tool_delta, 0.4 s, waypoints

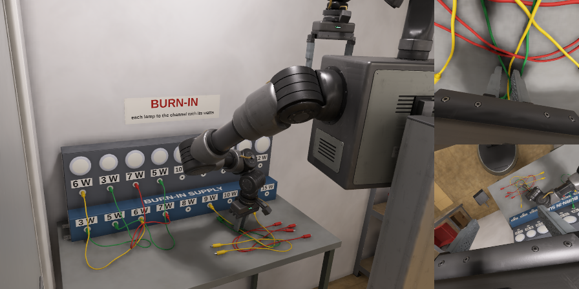R 331 78 1017, 0 100 0, -97 0 -23, 110. L 120 695 1108, -14 98 16, -77 -1 -64, 20. Base. Camera 712, 2 32 95, 100 -5 0

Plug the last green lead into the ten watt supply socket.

R500500500 L498499506500500500500 B500500500
